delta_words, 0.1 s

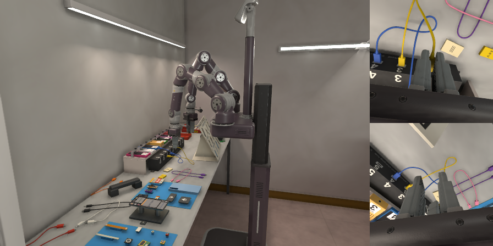R 32 376 1592, -1 100 0, 71 1 -70, 24. L -69 461 1506, 0 100 -1, -29 -1 -96, 10. Base. Camera 1408, 0 20 98, 100 1 0

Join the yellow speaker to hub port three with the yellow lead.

R right 23 up 37 away 2 ccw 12 tipright 1 L left 16 up 12 away 45 tipaway 1 close 9 B500500500
